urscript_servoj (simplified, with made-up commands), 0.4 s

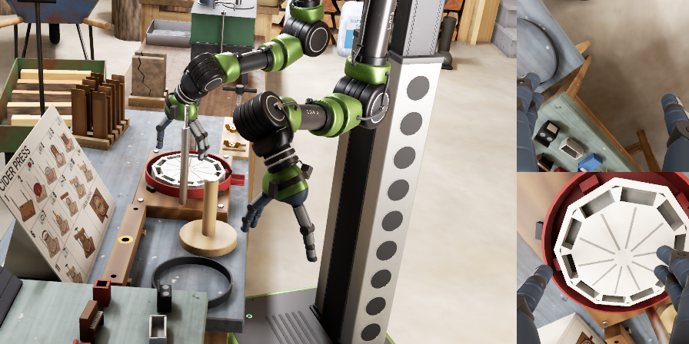R joints -20 -17 104 -36 -72 -109, 378 -171 111, -3 2 -100, -72 69 3, 113, tips 0 -65 146, 12 65 147, -12 65 147. L joints 29 -4 108 -41 -102 -99, 355 453 211, 0 0 -100, -50 86 0, 126, tips 0 75 145, 12 -74 147, -12 -74 147. Torso joints 738. Base. Camera 838 1478 905, -35 -83 -44, -93 35 8
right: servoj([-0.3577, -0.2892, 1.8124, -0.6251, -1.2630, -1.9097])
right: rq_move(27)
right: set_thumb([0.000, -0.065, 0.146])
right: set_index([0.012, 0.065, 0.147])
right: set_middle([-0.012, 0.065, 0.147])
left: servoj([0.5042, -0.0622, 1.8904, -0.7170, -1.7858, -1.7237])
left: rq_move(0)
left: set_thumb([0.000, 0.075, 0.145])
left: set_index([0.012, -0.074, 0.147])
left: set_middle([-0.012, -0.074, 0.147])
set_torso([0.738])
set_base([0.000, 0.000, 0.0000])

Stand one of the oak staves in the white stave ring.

right: servoj([-0.0552, -0.1840, 1.8143, -0.6037, -1.3504, -2.0105])
right: rq_move(99)
right: set_thumb([0.000, -0.047, 0.146])
right: set_index([0.012, 0.045, 0.147])
right: set_middle([-0.012, 0.045, 0.147])
left: servoj([0.5044, -0.0630, 1.8915, -0.7171, -1.7857, -1.7239])
set_base([0.000, 0.000, 0.0001])
